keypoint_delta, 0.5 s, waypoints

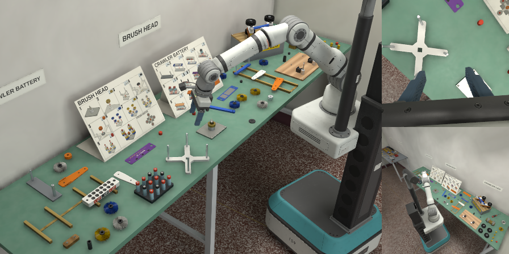R 17 1064 1576, -23 97 8, -25 -14 96, 68. Base. Camera 1239, 0 58 82, 100 0 0

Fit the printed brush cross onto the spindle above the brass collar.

R442542448597495506512519457
